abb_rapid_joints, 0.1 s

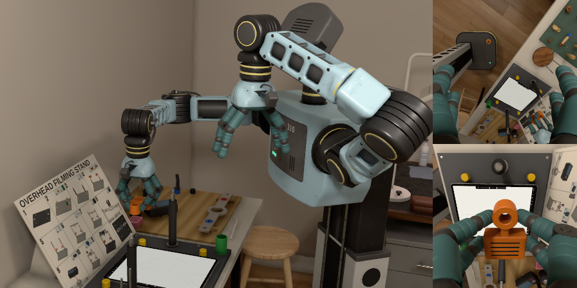R joints 84 35 -81 98 -94 97 -85, 475 -116 258, 0 -1 -100, 84 -54 0, 20, tips 19 -17 129, 19 19 130, -19 31 131, -19 -31 131. L joints 153 61 -107 115 -45 111 59, 312 236 512, 0 0 -100, 100 0 0, 112, tips 19 66 131, 19 -66 131, -19 -66 131, -19 66 131. Torso joints 739. Base. Camera 695 1155 820, -31 -91 -29, -95 31 4
T_ROB_R: MoveAbsJ [84.4,35.2,-81.2,98.5,-93.8,96.6,-84.7], vmax, fine, tool0;
T_ROB_R: g_MoveTo 19.7;
T_ROB_R: Set_thumb [18.7,-17.3,128.8];
T_ROB_R: Set_index [18.6,18.5,130.5];
T_ROB_R: Set_middle [-18.6,31.1,131.0];
T_ROB_R: Set_ring [-18.6,-31.3,130.8];
T_ROB_L: MoveAbsJ [153.2,60.5,-107.2,115.4,-45.1,111.1,58.9], vmax, fine, tool0;
T_ROB_L: g_MoveTo 111.7;
T_ROB_L: Set_thumb [18.6,66.1,131.0];
T_ROB_L: Set_index [18.6,-66.1,131.0];
T_ROB_L: Set_middle [-18.6,-66.1,131.0];
T_ROB_L: Set_ring [-18.6,66.1,131.0];
Set_torso [739.3];
Set_base [0.0,0.0,0.0];

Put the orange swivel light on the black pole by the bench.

T_ROB_R: MoveAbsJ [84.1,26.4,-82.6,90.5,-95.6,94.7,-94.5], vmax, fine, tool0;
T_ROB_R: g_MoveTo 4.9;
T_ROB_R: Set_thumb [18.9,18.8,103.8];
T_ROB_R: Set_index [18.6,-32.3,80.1];
T_ROB_R: Set_middle [-18.6,-29.1,82.5];
T_ROB_R: Set_ring [-18.6,28.9,83.0];
T_ROB_L: MoveAbsJ [153.2,60.5,-107.1,115.5,-45.0,111.1,59.0], vmax, fine, tool0;
Set_base [0.0,-0.2,0.0];
